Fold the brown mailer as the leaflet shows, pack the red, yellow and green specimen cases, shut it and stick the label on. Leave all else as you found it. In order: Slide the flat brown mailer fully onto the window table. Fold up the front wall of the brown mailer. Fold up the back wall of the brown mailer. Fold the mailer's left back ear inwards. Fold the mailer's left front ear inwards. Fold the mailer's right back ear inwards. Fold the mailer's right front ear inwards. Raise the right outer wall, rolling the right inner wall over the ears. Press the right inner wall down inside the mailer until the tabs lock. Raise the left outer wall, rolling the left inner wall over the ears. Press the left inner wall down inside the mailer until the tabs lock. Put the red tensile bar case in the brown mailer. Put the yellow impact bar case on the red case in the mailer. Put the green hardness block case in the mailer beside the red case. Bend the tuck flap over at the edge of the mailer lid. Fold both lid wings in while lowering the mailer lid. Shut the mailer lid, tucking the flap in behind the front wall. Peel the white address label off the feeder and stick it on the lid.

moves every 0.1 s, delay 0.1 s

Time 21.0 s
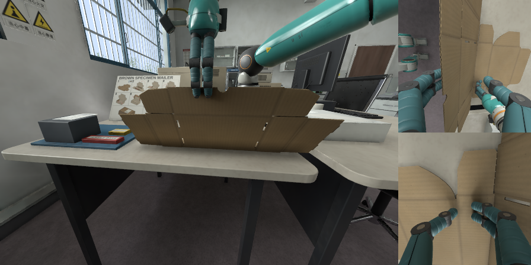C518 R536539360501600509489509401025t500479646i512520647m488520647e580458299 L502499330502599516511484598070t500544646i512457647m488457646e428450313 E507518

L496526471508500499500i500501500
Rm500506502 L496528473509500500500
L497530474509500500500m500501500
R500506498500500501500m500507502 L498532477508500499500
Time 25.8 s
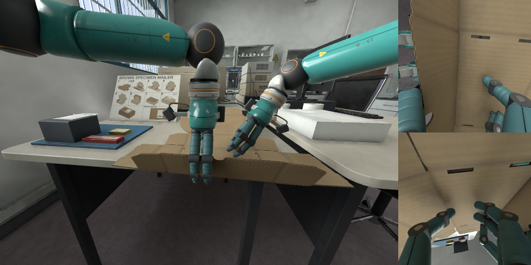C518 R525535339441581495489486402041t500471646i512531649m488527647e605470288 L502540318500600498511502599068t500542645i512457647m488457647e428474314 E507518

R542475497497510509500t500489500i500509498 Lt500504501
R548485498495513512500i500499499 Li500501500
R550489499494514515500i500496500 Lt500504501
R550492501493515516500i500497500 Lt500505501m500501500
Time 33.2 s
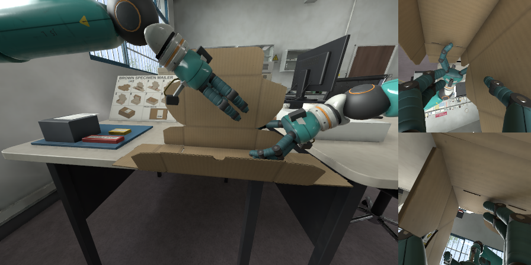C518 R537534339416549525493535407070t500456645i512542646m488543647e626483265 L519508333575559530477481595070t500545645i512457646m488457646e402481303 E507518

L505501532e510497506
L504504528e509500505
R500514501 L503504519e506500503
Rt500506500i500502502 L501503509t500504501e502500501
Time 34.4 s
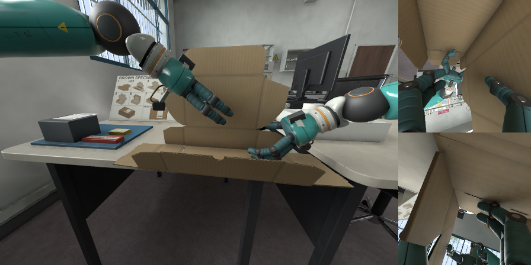C518 R537535339417549526493537408051t500463645i512531645m488530646e625484265 L508511332576560525482482597073t500547646i512457646m488457646e394478298 E507518

Rt500502500m500503500 L450515511496508504500t500498500
Rt500501500i500503501m500503500 L450515510496509504500
L451514510496509503500
Rt500502500i500504501m500502500 L451515510496509503500
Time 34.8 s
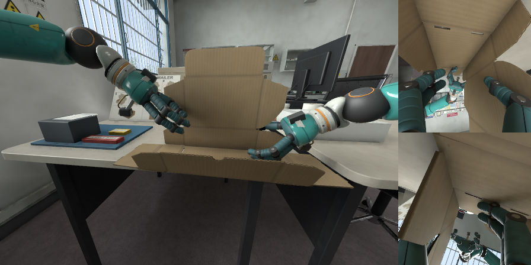C518 R537535339417549527493538408054t500461645i512531645m488533646e625484264 L486518336575565512495488599070t500545645i512457646m488457646e382474288 E507518

Rt500502500i500504502 L451515509497509504500
L452515510497509504500
L457517516496508503500
Ri500505501m500501500 L465518524496507503500
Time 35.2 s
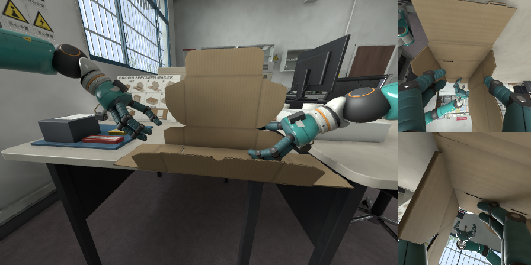C518 R537535339417549527492538408056t500459645i512531645m488534646e625484264 L464525340572569498508494599070t500544645i512457646m488457646e377475282 E507518

L486518535496505503500
L505516541496502502500
L509510528
Rt500502500 L504504510
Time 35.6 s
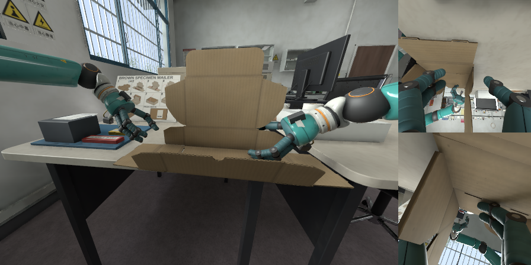C518 R537535339417549527492537408057t500459645i512531645m488535646e625484264 L459532353570570489515500599070t500544645i512457646m488457646e386482291 E507518

hold
L500501501
L500500498
L494494480502500500500
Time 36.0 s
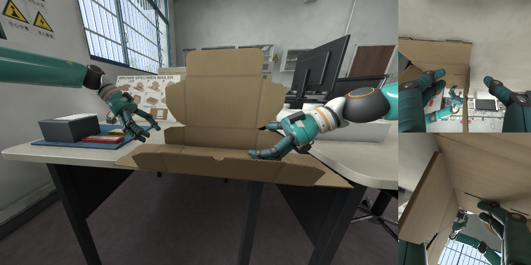C518 R537535339417549527492537408057t500459645i512531645m488535646e625484264 L459532354570571490514500599070t500544645i512457646m488457646e388483293 E507518

L491487462503500499500
L507483461504497498500
L529483471504494497500e485483485
L544484481503492496500e496488497
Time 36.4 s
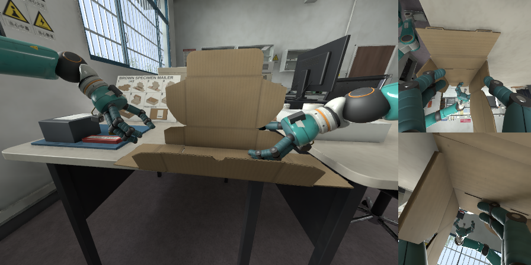C518 R537535339417549527492537408057t500459645i512531645m488535646e626484265 L461526340571570496511494599070t500544645i512457646m488457646e378477283 E507518

L550485488503492496500
L551485490504491496500
L551486490504491496500
L552486489504491496500
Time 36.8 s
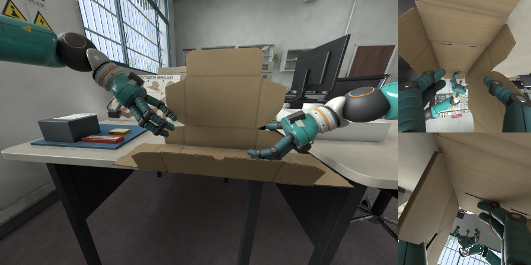C518 R537535339417549527492537408057t500459645i512531645m488535646e626484264 L483519335575566510497488599070t500544645i512457646m488457646e379473285 E507518

L552486489503491496500
L552486489503491495500
L550486493504491496500
L538485507503493497500
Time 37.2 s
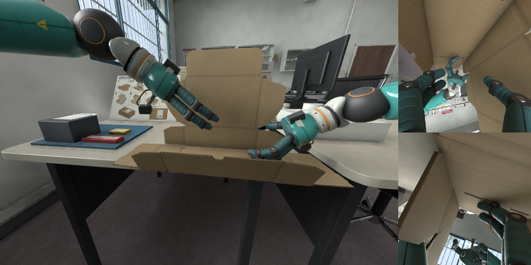C518 R537535339417549527492537408057t500459645i512531645m488535646e626484265 L506512330577560524483482597070t500544645i512457646m488457646e388474294 E507518

L524485521501495498500
L513491529
L507498530
L504504530
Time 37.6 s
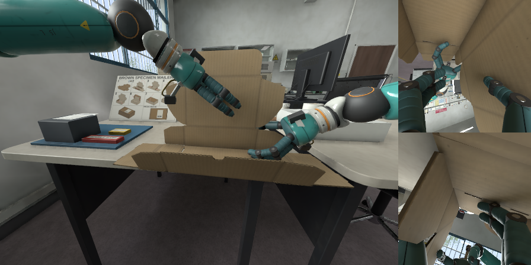C518 R537535339417549527492537408059t500457646i512531645m488535646e626484264 L516507339576557530477481596069t500543645i512457646m488457646e399477302 E507518

L504508528e509502505
L503508521e507500504
L502505511t500505500
L499502497
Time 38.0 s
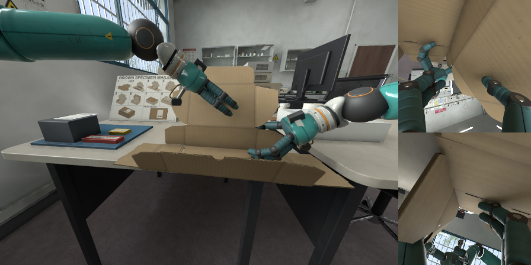C518 R537535340417549526492536407061t500455645i512532645m488535646e625484265 L517509349576557530477481596066t500540645i512457646m488457646e403477304 E507518

L497499484t500507500
L495496473500500500500t500506501
L493496467t500505501
L487502467499501500500
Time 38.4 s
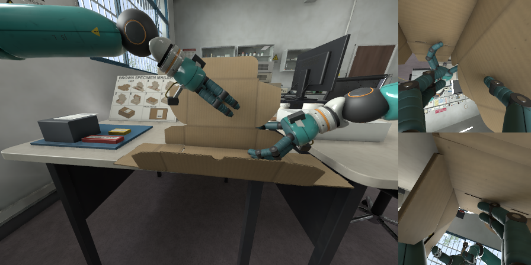C518 R537535339416548526492536407060t500456645i512531645m488535646e625484265 L516508342576557530477481595070t500545645i512457646m488457646e400477303 E507518

L480511472498503501500t500499500e477496485
L467515488497506503500t500497499e471484481
L454516503496508504500
L448516512496509504500t500498500
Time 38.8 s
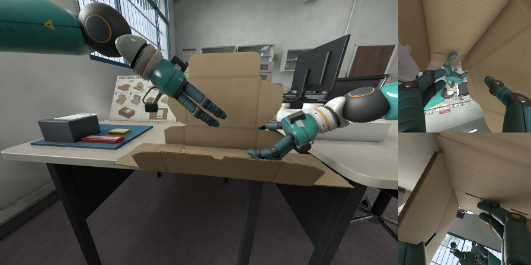C518 R537535339417549527492537408059t500457645i512531645m488535646e625484264 L507512331576559525482482597072t500546646i512457646m488457646e390475296 E507518

L448516513496509503500
L449515512496510503500
L449515511496510504500
L450515510496510504500
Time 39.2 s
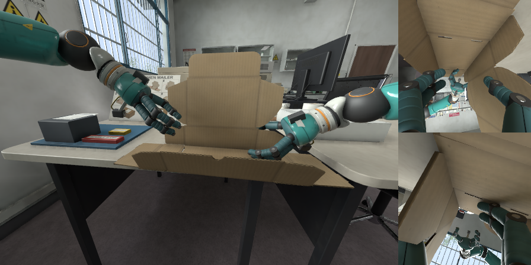C518 R537535339417549527492537408059t500457645i512531645m488535646e626484264 L481519336575566509498489599070t500544645i512457646m488457646e380471286 E507518

L451516511496510504500
L455517517496509504500
L464518525496508503500
L485518536496505503500
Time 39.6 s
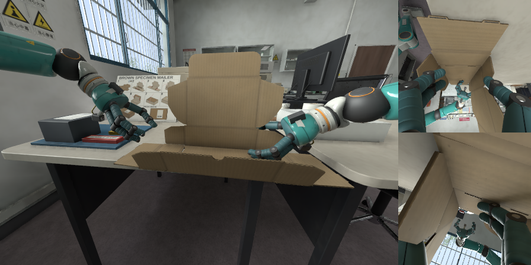C518 R537535339417549527492537408059t500457645i512531645m488535646e626484264 L462525340572569496511495599070t500544646i512457646m488457646e377474283 E507518

L505517543497502502500
L510510529498500501500
L505504511
L500501502
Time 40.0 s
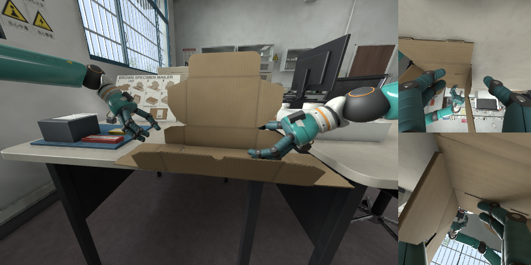C518 R537535339417549526492537407058t500458645i512531645m488535646e625484264 L459532354570570489516500599070t500544646i512457646m488457646e388481293 E507518

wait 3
L500501501
hold
L501501502
hold
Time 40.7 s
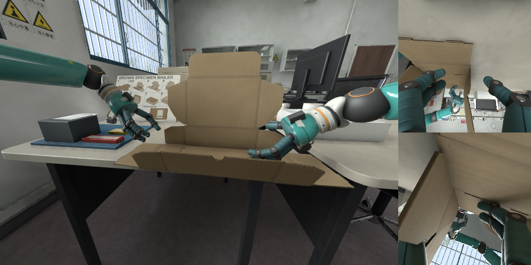C518 R537535339417549527492537408058t500458645i512531645m488535646e626484264 L459532355570571489515500599070t500544646i512457646m488457646e389481294 E507518

L500501501
hold
L506501501t500492500i500509500m500509500
L517501501t500488500i500512500m500512500
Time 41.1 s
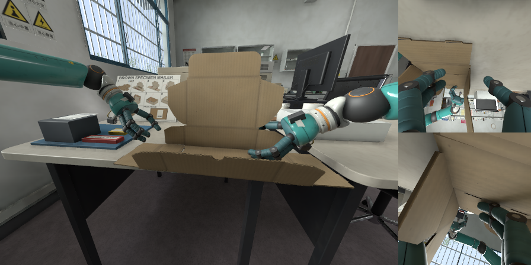C518 R537535339417549527492537408058t500458645i512531645m488535646e626484264 L460532355570571489515500599070t500544646i512457646m488457646e389481294 E507518

L525501501500501500500t500488500i500512500m500512500
L527500501t500496499i500503500m500503500
L521501494502500500500t500485496i500512498m500512498
L511503482505500500500t500496499i500503500m500503500e487494491
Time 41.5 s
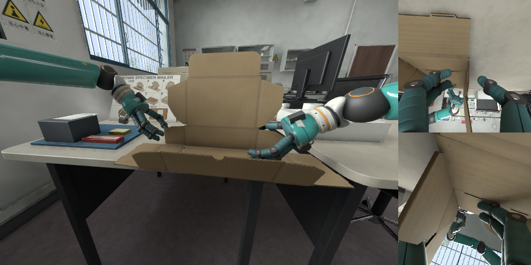C518 R537535339417549527492537408058t500458645i512531645m488535646e625484264 L469532355570571489516500599048t500533645i512468646m488468646e393482297 E507518

L505504473507500499500t500484497i500512498m500512498
L507504470510500498500t500505502i500498501m500498501
L515504472511500498500t500506502
L523504478510500498500t500510502
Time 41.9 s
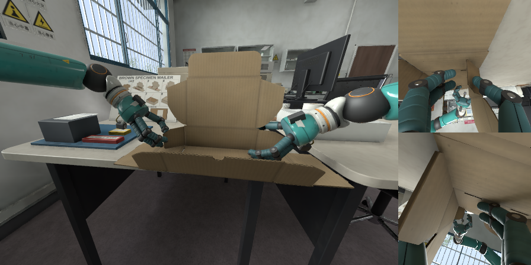C518 R537535339417549527492537408058t500458645i512531645m488535646e626484264 L473533345571571497516488598029t500523644i512476645m488476645e385480290 E507518

L530503485508500498500t500507502
L533502491506500499500t500504501
L534501496504501499500
L534501500
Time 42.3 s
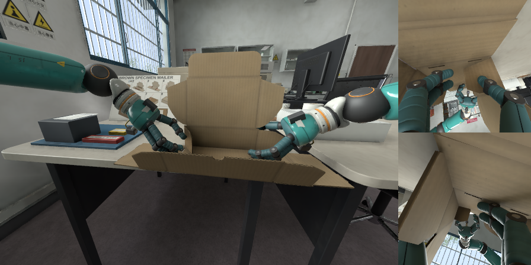C518 R537535339417549527493538408058t500458645i512531645m488535646e626484264 L487534337573568507515475596044t500533646i512472647m488472646e385480290 E507518

L527501502t500500501
L513501502t500499500
L492500501499500500500
L471500500498500501500t500499499
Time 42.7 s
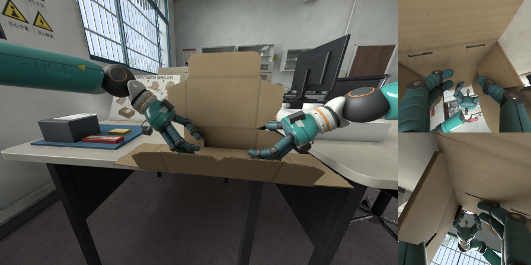C518 R537535339417549527492537408058t500458645i512531645m488535646e625484264 L496534338573568507516474595043t500532647i512472647m488471646e391483295 E507518

L458499500495500501500t500499499
L455499502493500501500
L453499503492500501500t500499500
L449499502492500501500
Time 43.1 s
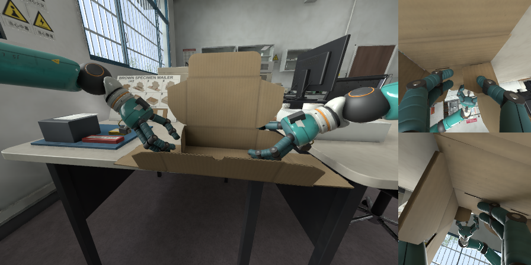C518 R537535339417549527493537408058t500458645i512531645m488535646e626484264 L478534337572570502516482597042t500531645i512472647m488471646e383480288 E507518

L450500495492500501500
L457501483493500501500
L468502470494500501500
L481503457495500501500
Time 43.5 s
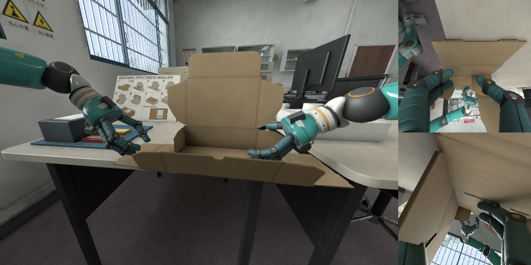C518 R537535339417549526493537408058t500458645i512531645m488535646e626484264 L457534332571570494515493599042t500530646i512472647m488471646e375475279 E507518

L490503450497500501500
L492503448497500501500
L499503454497501500500
L513503467497501500500
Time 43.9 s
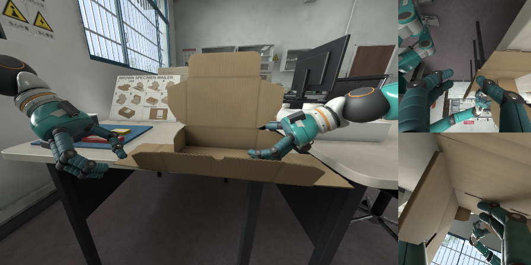C518 R537535339417549527493538408058t500458645i512531645m488535646e625484264 L453535310570571491515498599042t500530646i512472647m488471646e367464266 E507518

L524503485
L530503504e508516520
L528502519e511521525
L522501529
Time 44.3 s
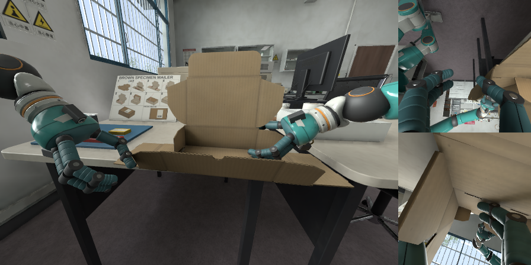C518 R537535339417549527492537408058t500458645i512531645m488535646e626483265 L463535306570571489516500599041t500530646i512472647m488471646e368464268 E507518

L521501528
L528500520
L534500510
L536500501t500501500
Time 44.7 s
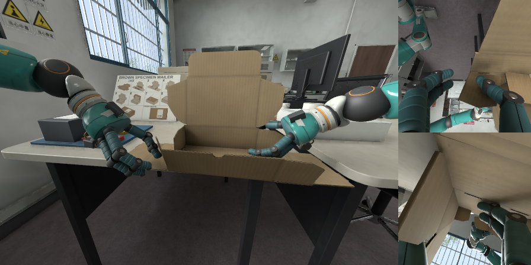C518 R537535339417549527493537408058t500458645i512531645m488535646e626483265 L472536315570571489516500599041t500530646i512472647m488471646e374474279 E507518

L537501494
L536501489
L527500489
L512500494
